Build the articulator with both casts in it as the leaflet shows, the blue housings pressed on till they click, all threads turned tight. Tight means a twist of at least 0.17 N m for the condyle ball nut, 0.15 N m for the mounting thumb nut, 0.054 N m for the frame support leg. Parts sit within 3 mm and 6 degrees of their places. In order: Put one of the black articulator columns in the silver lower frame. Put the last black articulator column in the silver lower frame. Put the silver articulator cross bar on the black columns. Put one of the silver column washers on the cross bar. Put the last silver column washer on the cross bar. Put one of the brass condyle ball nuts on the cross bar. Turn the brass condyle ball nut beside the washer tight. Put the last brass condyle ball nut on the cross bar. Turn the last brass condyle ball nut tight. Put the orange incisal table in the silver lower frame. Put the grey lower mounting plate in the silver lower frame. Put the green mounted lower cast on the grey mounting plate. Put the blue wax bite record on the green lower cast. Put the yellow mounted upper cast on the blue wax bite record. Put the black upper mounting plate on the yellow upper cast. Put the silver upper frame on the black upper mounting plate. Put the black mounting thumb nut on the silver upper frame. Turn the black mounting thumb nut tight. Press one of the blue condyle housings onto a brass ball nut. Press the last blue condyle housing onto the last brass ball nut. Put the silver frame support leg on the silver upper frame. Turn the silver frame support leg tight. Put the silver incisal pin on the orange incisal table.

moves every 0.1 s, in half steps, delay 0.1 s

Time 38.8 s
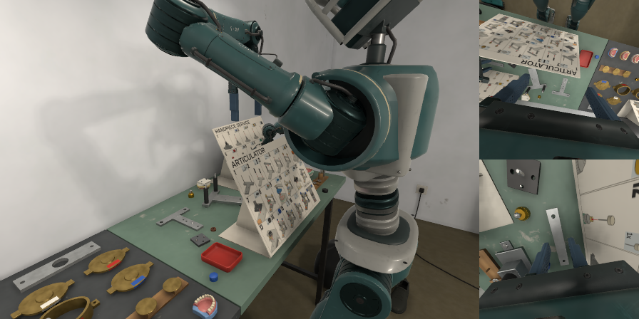C519 R536620545500600500421500561035e603534538 L507530443500600500442500418110e475480375

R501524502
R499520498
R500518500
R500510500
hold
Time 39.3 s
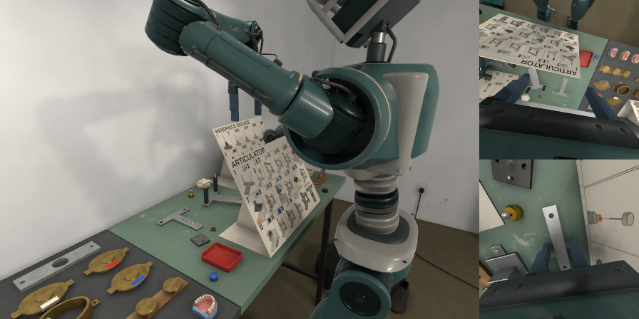C519 R537626546500600500421500562035e602536537 L507531443500600500442500418110e475480375

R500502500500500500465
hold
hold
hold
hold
